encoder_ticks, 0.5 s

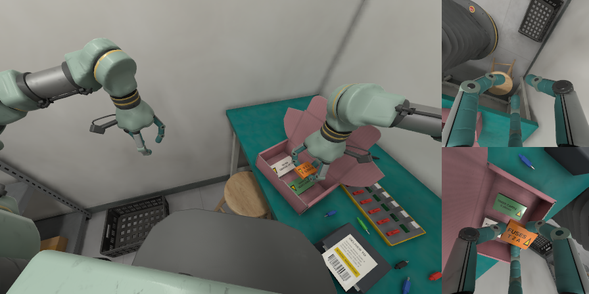R joints 93 48 -93 120 125 -107 -20, 428 -213 936, 0 0 -100, -59 81 0, 40, tips 0 -26 145, 25 14 146, -25 15 146. L joints 92 59 -81 122 -126 122 100, 408 284 989, 0 0 -100, 20 98 0, 41, tips 0 29 146, 25 -14 146, -24 -14 146. Torso joints 345. Base. Head 9 49. Camera 102 12 1376, 64 10 -76, 15 -99 0
3103,2594,994,3408,3472,829,1818,40,0,-26,145,25,14,146,-25,15,146,3096,2720,1127,3431,619,3437,3183,41,0,29,146,25,-14,146,-24,-14,146,345,0,0,2048,2147,2610

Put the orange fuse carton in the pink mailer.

2953,2608,1001,3362,3306,899,1728,25,0,-13,140,4,5,137,-4,5,136,3096,2720,1127,3432,619,3437,3183,42,0,29,147,25,-15,146,-25,-14,146,345,0,0,2048,2147,2610
